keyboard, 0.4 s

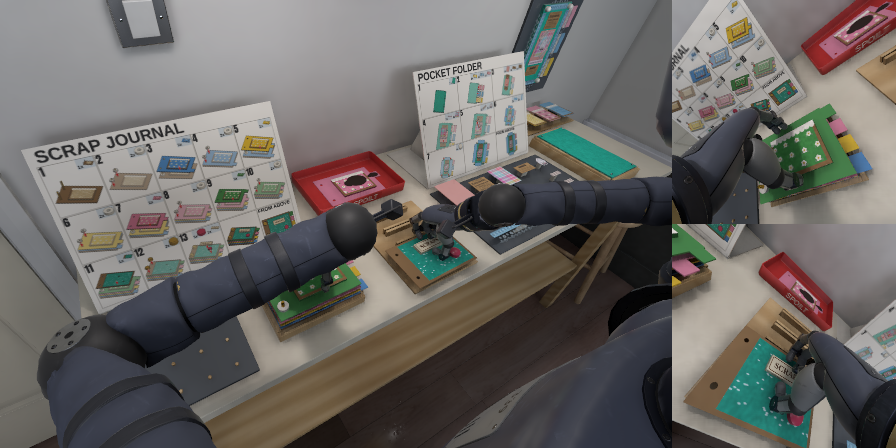R 235 577 541, 0 100 0, -53 0 85, 22, tips 17 21 106, 17 73 108, 7 44 75, -10 41 66, -21 39 59. L -17 517 419, -1 100 1, 60 1 -80, 75, tips 15 -1 125, 24 -92 126, 6 -92 125, -10 -40 66, -22 -39 57. Base. Camera 598, 4 69 72, 100 -6 0

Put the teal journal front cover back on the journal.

R> index 0 0 -1 L> a40 r30 s18 e10 x1 thumb -1 -2 0 little 1 0 2
